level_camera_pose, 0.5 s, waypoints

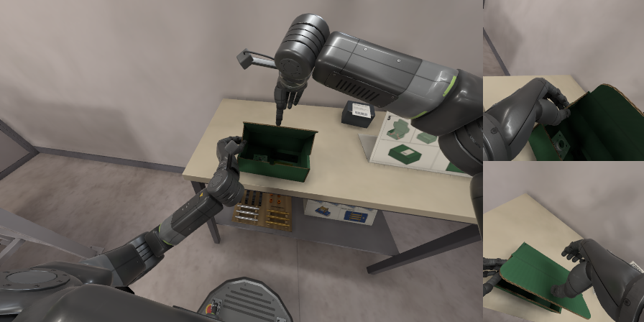R 112 269 445, 2 100 5, 23 -5 97, 69, tips 14 5 124, 21 89 126, 3 89 126, -12 89 122, -27 90 109. L -2 383 449, 61 24 76, 78 0 -62, 0, tips 14 -39 125, 20 -54 125, 4 -54 125, -12 -52 121, -28 -51 109. Base. Head 13 45. Camera 1385, -1 73 68, 100 1 0
R528567361502600505523495597069t500500500i500500500m500500500r500500500l500500500 L499596362561524576578500438000t500500500i500500500m500500500r500500500l500500500 B500500500 E500500

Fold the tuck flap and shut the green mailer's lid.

R528587358502600506523493597070t501498500i500499500l500501500 L500596362561524575578500437000t503483494i499510496m500506497r500501500l499500500
